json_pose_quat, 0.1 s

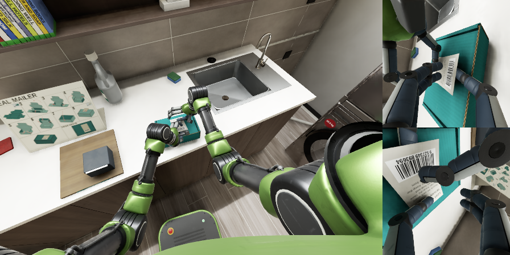R 646 -69 1023, 22 72 -66, 3 67 74, 51, tips 0 -34 146, 12 35 147, -12 34 147. L 572 -83 1017, 71 -42 -57, -66 -13 -74, 20, tips 0 22 145, 12 -15 146, -12 -16 146. Base. Camera 100 -18 1742, 53 -14 -84, -26 -97 0
{"right": {"position": [0.646, -0.069, 1.023], "rotation": [0.095, 0.059, 0.908, 0.403], "gripper": 0.051, "thumb": [0.000, -0.034, 0.146], "index": [0.012, 0.035, 0.147], "middle": [-0.012, 0.034, 0.147]}, "left": {"position": [0.572, -0.083, 1.017], "rotation": [0.133, -0.605, 0.646, -0.446], "gripper": 0.020, "thumb": [0.000, 0.022, 0.145], "index": [0.012, -0.015, 0.146], "middle": [-0.012, -0.016, 0.146]}, "base": [0.000, 0.000, 0.000]}

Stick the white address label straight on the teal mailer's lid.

{"right": {"position": [0.646, -0.069, 1.019], "rotation": [0.095, 0.060, 0.907, 0.405], "gripper": 0.063, "thumb": [0.000, -0.045, 0.147]}, "left": {"position": [0.566, -0.083, 1.015], "rotation": [0.132, -0.605, 0.646, -0.446], "gripper": 0.021, "thumb": [0.000, 0.022, 0.146], "index": [0.012, -0.016, 0.147]}, "base": [0.000, 0.000, -0.001]}
